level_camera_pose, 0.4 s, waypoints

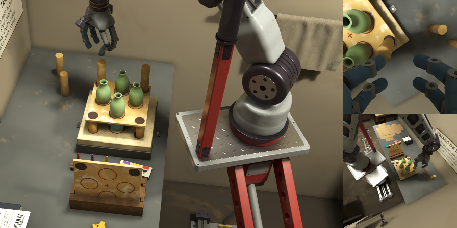R -136 1026 1316, 0 100 0, -78 0 63, 37, tips 19 -27 146, 18 27 147, -18 27 146, -18 -27 147. Base. Camera 2054, 7 70 71, 100 -9 0
R466756579500600500422500563037t500500500i500500500m500500500r500500500 B500500500

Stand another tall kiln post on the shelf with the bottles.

R440777606499600500421500562038
